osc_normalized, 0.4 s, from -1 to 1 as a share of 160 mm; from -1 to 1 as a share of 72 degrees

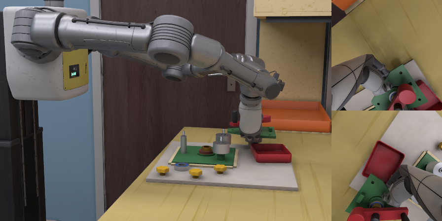R 692 85 70, 0 85 -53, -5 -53 -85, 0, tips 17 40 133, 19 60 135, 7 49 67, -11 47 61. L 692 185 70, 2 -85 -53, 5 -53 85, 5, tips 17 -39 134, 26 -60 135, 7 -61 136, -11 -46 60. Base. Camera 675 -1395 411, -18 97 -18, 98 18 0

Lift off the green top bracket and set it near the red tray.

[-0.001, 0.001, 0.017, 0.004, 0.002, -0.005, 0.98, 0.000, -0.020, 0.001, -0.002, 0.053, 0.010, 0.000, 0.000, 0.000, 0.000, 0.000, 0.000, -0.003, 0.000, 0.017, 0.000, 0.000, 0.000, 0.83, 0.005, 0.042, 0.005, -0.002, -0.029, 0.008, 0.005, -0.033, 0.009, 0.000, 0.000, 0.000, 0.000, 0.000, 0.000]
